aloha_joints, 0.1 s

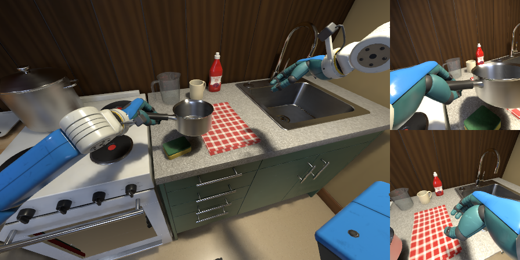R joints 63 119 -53 121 -80 41 -99, 527 -357 244, 34 58 -74, 82 -57 -7, 33, tips 15 23 124, 21 70 125, 4 71 125. L joints 46 46 -34 130 32 -72 83, 554 20 150, 29 -57 -77, -95 -6 -32, 0, tips 14 -42 122, 21 -49 124, 5 -48 123. Torso joints 570. Base. Head -12 41. Camera 136 -18 456, 74 -16 -66, -21 -98 0
[0.811, 0.804, -0.588, 2.272, 0.552, -1.261, 1.455, 0.00, 0.014, -0.042, 0.122, 0.021, -0.049, 0.124, 0.005, -0.048, 0.123, 1.102, 2.079, -0.929, 2.114, -1.397, 0.712, -1.733, 0.34, 0.015, 0.023, 0.124, 0.021, 0.070, 0.125, 0.004, 0.071, 0.125, 0.570, 0.000, 0.000, 0.000, -0.209, 0.716]

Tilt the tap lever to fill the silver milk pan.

[0.809, 0.801, -0.587, 2.272, 0.550, -1.257, 1.460, 0.00, 0.019, -0.061, 0.114, 0.019, -0.031, 0.115, 0.004, -0.045, 0.121, 1.101, 2.081, -0.933, 2.111, -1.392, 0.707, -1.740, 0.34, 0.015, 0.023, 0.124, 0.021, 0.071, 0.125, 0.004, 0.071, 0.125, 0.570, 0.017, -0.060, 0.008, -0.207, 0.717]
